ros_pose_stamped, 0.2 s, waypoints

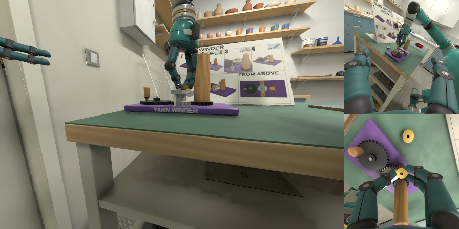R 517 -15 71, 0 -2 -100, 68 -73 1, 18, tips 0 -20 145, 12 15 146, -12 16 146. L 407 315 156, 33 -94 -7, -88 -33 33, 126, tips 0 75 145, 12 -74 147, -12 -74 147. Base. Camera 182 4 43, 98 4 -18, 4 -100 0
right_pose: {position: {x: 0.5166, y: -0.0145, z: 0.0708}, orientation: {x: 0.930, y: 0.367, z: -0.001, w: 0.008}}
right_gripper: {position: 0.0183}
right_thumb: {thumb_x: 0.0000, thumb_y: -0.0199, thumb_z: 0.1450}
right_index: {index_x: 0.0115, index_y: 0.0153, index_z: 0.1459}
right_middle: {middle_x: -0.0115, middle_y: 0.0156, middle_z: 0.1456}
left_pose: {position: {x: 0.4069, y: 0.3149, z: 0.1558}, orientation: {x: 0.659, y: -0.316, z: 0.482, w: 0.483}}
left_gripper: {position: 0.1261}
left_thumb: {thumb_x: 0.0000, thumb_y: 0.0751, thumb_z: 0.1454}
left_index: {index_x: 0.0115, index_y: -0.0741, index_z: 0.1465}
left_middle: {middle_x: -0.0115, middle_y: -0.0741, middle_z: 0.1465}
base: {forward: 0.0000, left: 0.0000, turn_left: 0.000}

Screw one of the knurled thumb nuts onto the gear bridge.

right_pose: {position: {x: 0.5175, y: -0.0147, z: 0.0708}, orientation: {x: 0.991, y: 0.130, z: 0.002, w: 0.006}}
right_gripper: {position: 0.0035}
right_thumb: {thumb_x: 0.0000, thumb_y: -0.0099, thumb_z: 0.1415}
right_index: {index_x: 0.0115, index_y: 0.0102, index_z: 0.1440}
right_middle: {middle_x: -0.0115, middle_y: 0.0106, middle_z: 0.1436}
left_pose: {position: {x: 0.4070, y: 0.3149, z: 0.1562}, orientation: {x: 0.659, y: -0.317, z: 0.482, w: 0.483}}
base: {forward: -0.0002, left: 0.0000, turn_left: 0.000}
